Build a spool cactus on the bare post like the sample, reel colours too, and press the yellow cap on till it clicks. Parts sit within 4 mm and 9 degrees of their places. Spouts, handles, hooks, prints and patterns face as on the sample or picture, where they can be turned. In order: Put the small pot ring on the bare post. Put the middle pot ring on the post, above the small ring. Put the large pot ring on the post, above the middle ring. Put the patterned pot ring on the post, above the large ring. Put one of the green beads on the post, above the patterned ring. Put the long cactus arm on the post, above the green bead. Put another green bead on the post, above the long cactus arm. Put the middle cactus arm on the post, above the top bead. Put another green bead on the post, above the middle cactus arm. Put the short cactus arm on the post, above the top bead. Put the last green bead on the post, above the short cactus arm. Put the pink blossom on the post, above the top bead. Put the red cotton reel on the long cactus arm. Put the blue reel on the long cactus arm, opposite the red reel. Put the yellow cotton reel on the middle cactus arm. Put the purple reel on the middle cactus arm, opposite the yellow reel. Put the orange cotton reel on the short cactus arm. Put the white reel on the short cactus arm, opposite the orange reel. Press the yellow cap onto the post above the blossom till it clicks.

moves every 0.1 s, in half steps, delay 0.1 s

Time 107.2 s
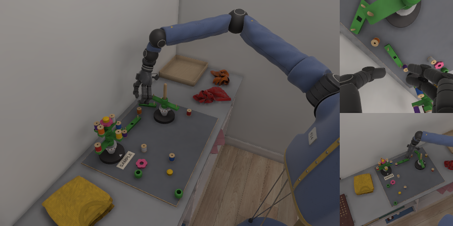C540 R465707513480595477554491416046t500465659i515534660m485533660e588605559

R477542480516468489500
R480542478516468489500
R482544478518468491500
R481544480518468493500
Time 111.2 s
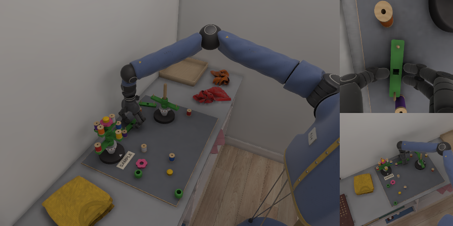C540 R456743506501600499589498454027t500474658i515523660m485523660e555615529

Rt500503500i500495500m500495500
Rt500503500i500495500m500495500
Rt500503500i500495500m500495500
Rt500501499i500499499m500499499
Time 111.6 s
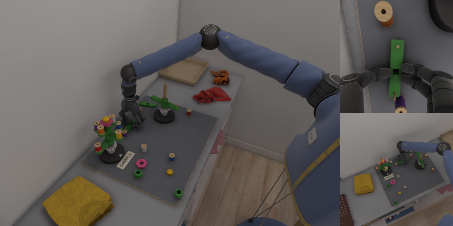C540 R456742506501600499589499454021t500476659i515520661m485520661e555615529

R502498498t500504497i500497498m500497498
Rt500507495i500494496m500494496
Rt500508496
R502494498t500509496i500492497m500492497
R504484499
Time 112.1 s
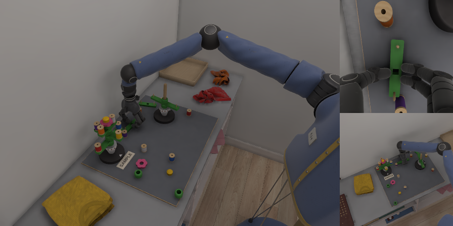C540 R456743506501600499589498454021t500476659i515519660m485520660e555615529

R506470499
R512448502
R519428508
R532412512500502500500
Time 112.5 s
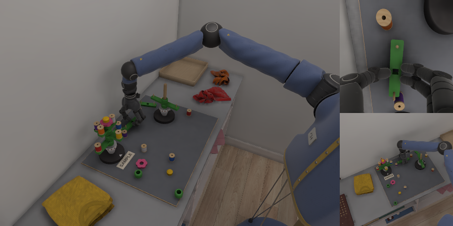C540 R457737506501600499589499454021t500476659i515519660m485519660e557612531

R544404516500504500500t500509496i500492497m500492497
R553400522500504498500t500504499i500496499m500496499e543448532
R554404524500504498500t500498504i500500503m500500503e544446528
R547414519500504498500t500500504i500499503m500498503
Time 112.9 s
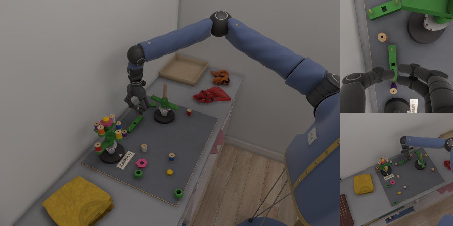C540 R467715511500600499588499452002t500486655i515511657m485510657e570597541

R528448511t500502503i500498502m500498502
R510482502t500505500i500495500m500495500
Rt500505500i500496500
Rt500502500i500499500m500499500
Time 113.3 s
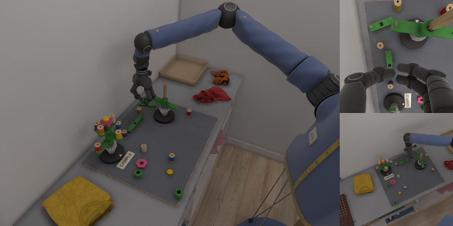C540 R472706513500600499587499451000t500487659i515509660m485509660e574593543

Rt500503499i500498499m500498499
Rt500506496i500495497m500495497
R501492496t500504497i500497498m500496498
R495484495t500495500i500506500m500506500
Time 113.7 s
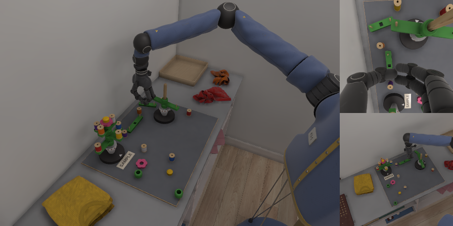C540 R472706513501600499587499450000t500491657i515506659m485506659e574593543

R484482489500498500500t500484502i500513501m500513501
R467492482500496500500t500482503i500519501m500519501
R456518476500494500500t500486502i500516501m500516501
R452552473502492500500
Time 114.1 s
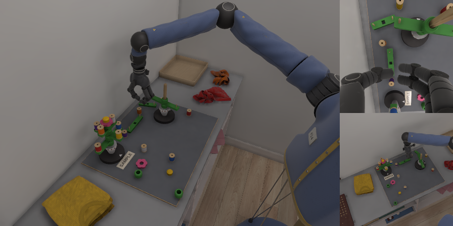C540 R466704511501600499588498452020t500477659i515520659m485519659e568594537

R463578479502490500500t500497500
R484590489500490500500t500499499i500501500
R498586498500492502500e482550497
R506574501502494502500
